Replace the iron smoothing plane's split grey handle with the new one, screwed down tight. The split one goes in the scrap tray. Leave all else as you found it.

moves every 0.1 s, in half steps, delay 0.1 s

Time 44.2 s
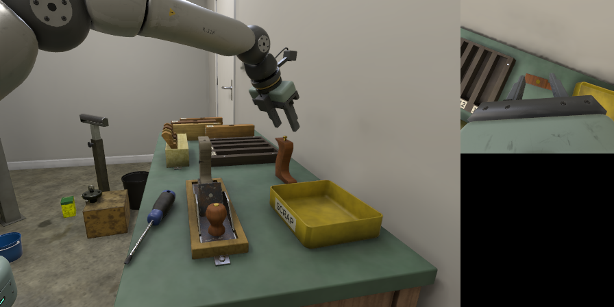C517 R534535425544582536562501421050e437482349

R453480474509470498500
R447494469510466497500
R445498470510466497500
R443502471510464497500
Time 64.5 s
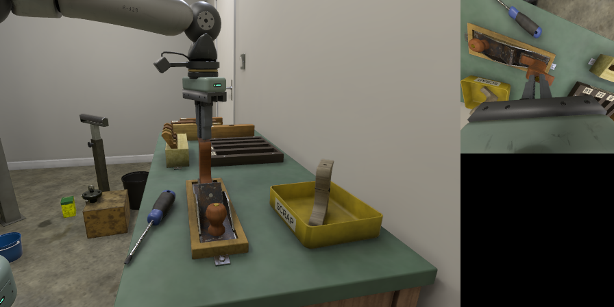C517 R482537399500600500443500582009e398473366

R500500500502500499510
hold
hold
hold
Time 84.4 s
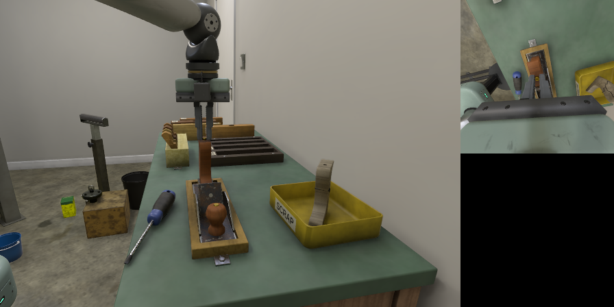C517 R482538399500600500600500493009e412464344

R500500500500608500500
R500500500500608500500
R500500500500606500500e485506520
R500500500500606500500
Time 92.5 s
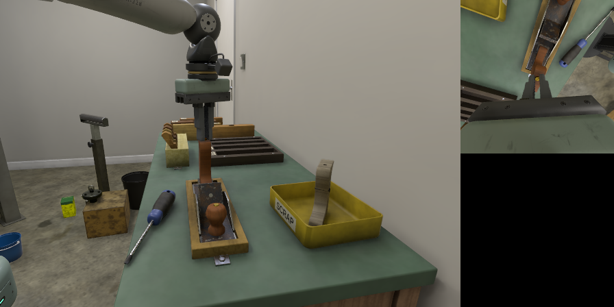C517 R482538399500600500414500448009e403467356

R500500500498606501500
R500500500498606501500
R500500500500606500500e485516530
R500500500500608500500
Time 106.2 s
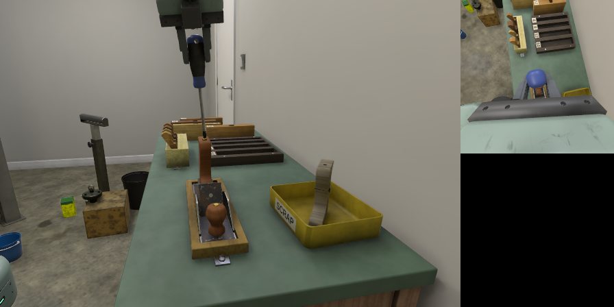C517 R479496399501583556599492510032e400454323

hold
hold
R506504501501502504500
R511508501499504508500
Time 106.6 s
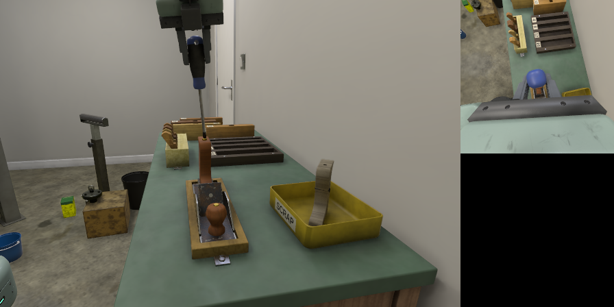C517 R480497399501583556599492510032e400454323

R514512504498504510500e518508522
R514516504496504508500
R508516504497516505500
R505516503498530501500
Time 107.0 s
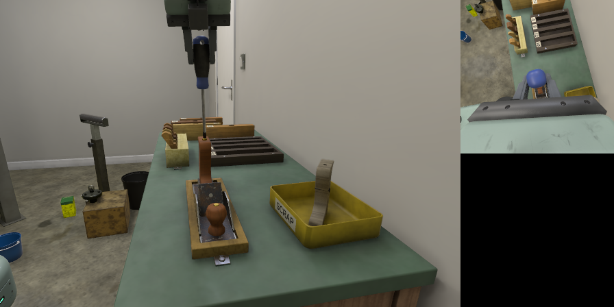C517 R482497400498583556600498506032e403455326

R503516503498534501500
R504516502498536501500
R504516502498538501500
R503516503498538501500
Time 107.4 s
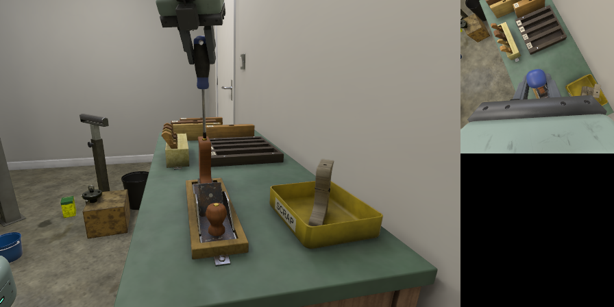C517 R482497400512583555598498481032e398453324

R504516502498538501500
R504516502498538501500
R504516502498540501500
R506516501500540503500
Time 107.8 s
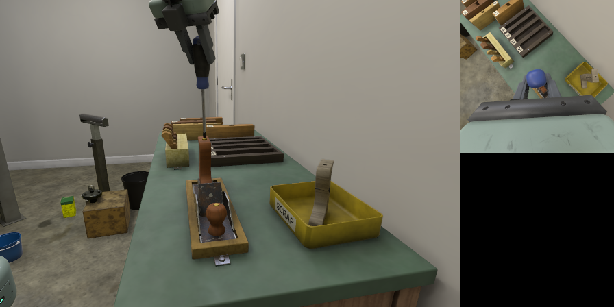C517 R482497400526583549590498456032e393452321

R506516501500540503500
R504516502498540501500
R503516500500540500500
R504516499501540502500
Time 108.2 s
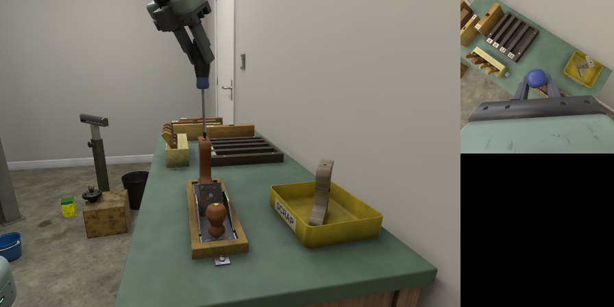C517 R483497400538583541575498434032e390451320

R506516501500542503500
R506516501500542503500
R504516499501542502500
R504516499501542502500
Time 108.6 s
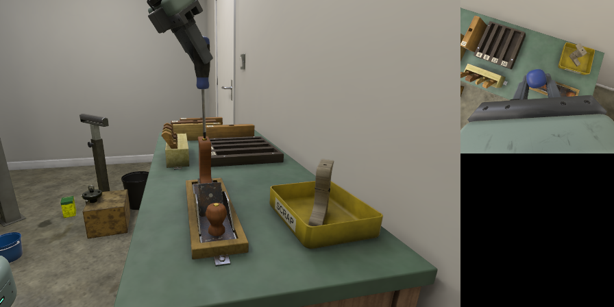C517 R483497399547583530555498416032e389451320

R506516501498542501500
R504516499500544503500
R504516499501544502500
R503516497501542502500
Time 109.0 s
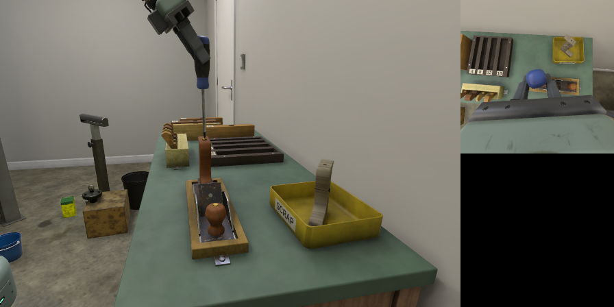C517 R483497399553583516531498405032e390452324

R504516499501530502500
hold
hold
hold
R503514500500504503500
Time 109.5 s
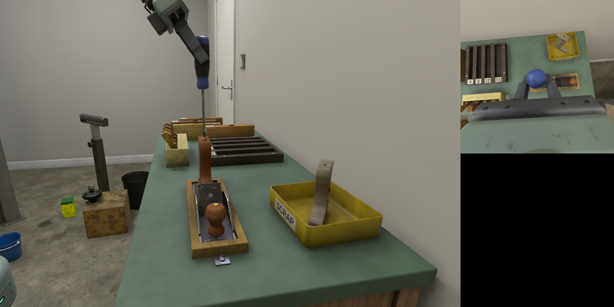C517 R483497399555583509519499402032e390452327

R503512500500500503500
R503508500500494500500
R501504502500490500500
R503496500498492501500
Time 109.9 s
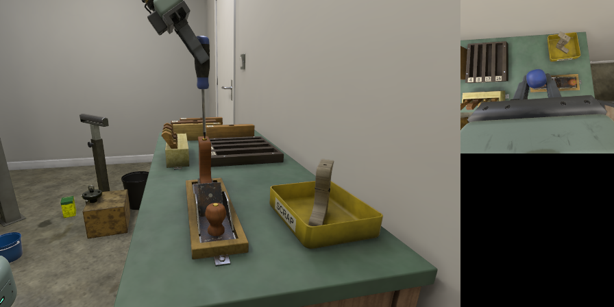C517 R483497399554583512523499403032e390452326

R503484500
R500462500500498500500
R497452497500494500500
R494466487498484504500
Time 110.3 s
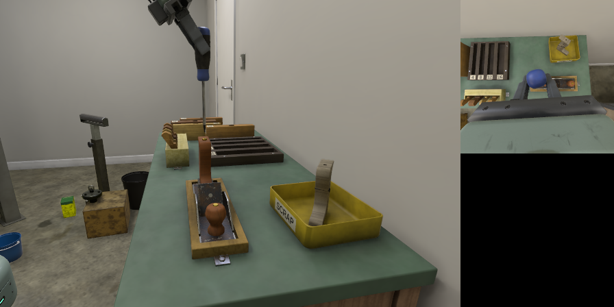C517 R483491399554583513526498403032e391452326

R491486476495472507500
R489498470493466508500
R489504470492466509500
R489504470492466509500
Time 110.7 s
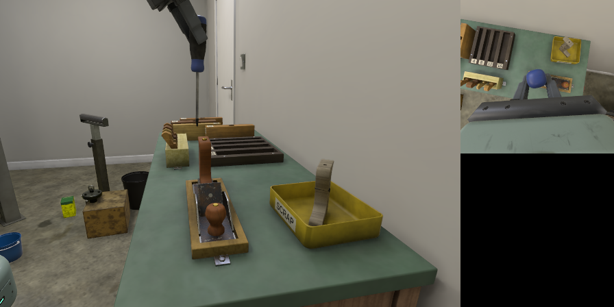C517 R481488394546587520546496411032e390451321

R489506470492466509500
R489506470492466509500
R489504470493466508500
R488504469492466506500
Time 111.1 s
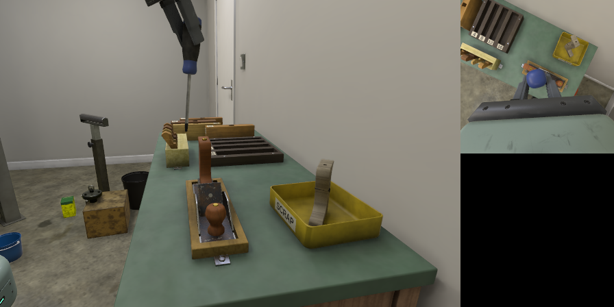C517 R479489387533591525568495427032e389451318

R488504469491466508500
R489508470490466510500
R487512472489466509500
R486520473485468510500
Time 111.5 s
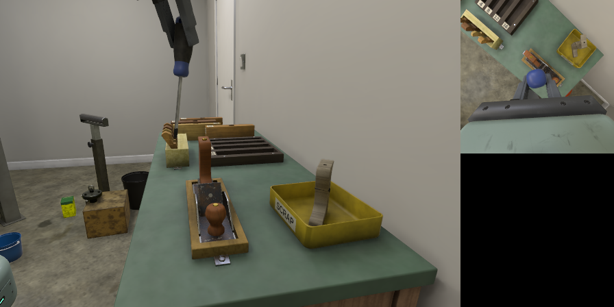C517 R476491380520594526585496448032e389451316

R484530477480472511500
R485542484475476510500
R481550489472480510500
R482556494468484508500
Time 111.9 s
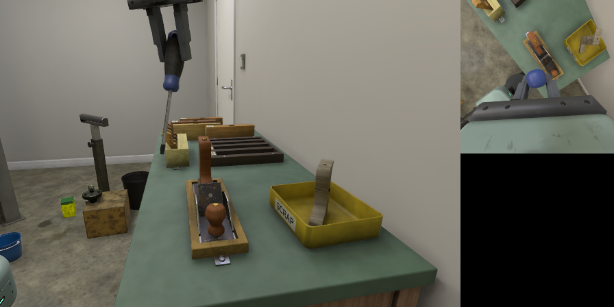C517 R472498376509599514595496468032e391451319

R483560498467488506500
R483564501467492506500
R483566504464492506500e515512547
R483566504464492506500
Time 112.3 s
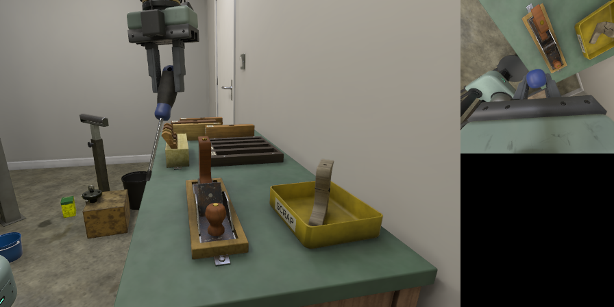C517 R469512375503599488597494477032e395453325

R484564505465494505500
R484562503465494505500
R483562504464492506500
R484562505464492506500
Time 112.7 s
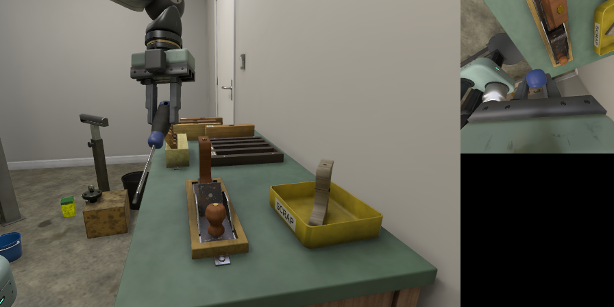C517 R465527376500592461599493485032e399457337

R485562504467494506500
R484560505467494506500
R484560505464492506500
R485566507464492506500
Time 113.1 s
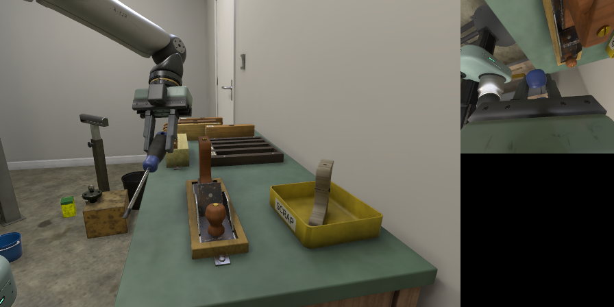C517 R461541377499578438600495492032e403463350

R489572506467492506500e512550570
R500580503477492506500e516552564
R507586502484494505500
R510572500491496505500
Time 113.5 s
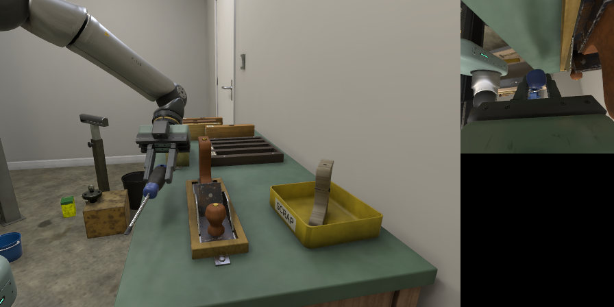C517 R460558378500563422600498499032e407474365

R510552500497496503500
R506534498
R500524500500500500500
R498514501
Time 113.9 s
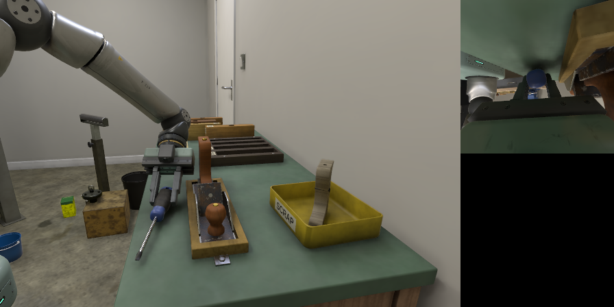C517 R462569378501560420600500501032e410481371

R500506500500500500513
hold
hold
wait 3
R500490500
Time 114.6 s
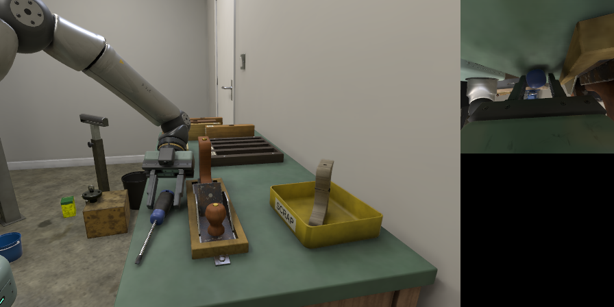C517 R461570378501560420600500501045e411482371

R500474500
R499452498
R493436495504500499500
R484424487513500500500
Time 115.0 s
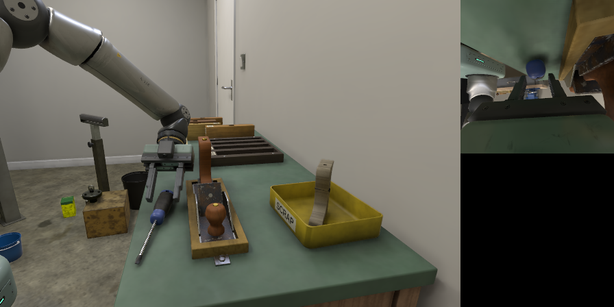C517 R461564378501560420600500501045e410479369

R475418482521500501500
R474424480521500501500
R477436480518500501500
R483456488513500500500
